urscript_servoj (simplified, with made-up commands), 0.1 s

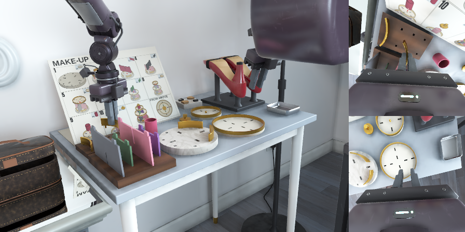R joints 95 46 -107 134 -78 -27 2, 386 -156 153, 34 -3 -94, -9 -100 0, 20. L joints 93 43 -116 80 -67 6 -27, 542 284 87, 1 0 -100, 42 -91 0, 4. Torso joints 734. Base. Camera -330 567 389, 82 -47 -32, -51 -86 -6
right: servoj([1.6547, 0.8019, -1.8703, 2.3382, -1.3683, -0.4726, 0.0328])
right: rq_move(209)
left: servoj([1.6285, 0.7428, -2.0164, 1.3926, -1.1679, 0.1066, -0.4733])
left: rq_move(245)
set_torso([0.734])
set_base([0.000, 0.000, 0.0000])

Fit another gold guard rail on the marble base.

right: servoj([1.6521, 0.8012, -1.8720, 2.3354, -1.3658, -0.4756, 0.0303])
left: servoj([1.5841, 0.7474, -1.9322, 1.4572, -1.2145, 0.0412, -0.0547])
left: rq_move(255)
set_torso([0.735])
set_base([0.000, 0.000, -0.0001])
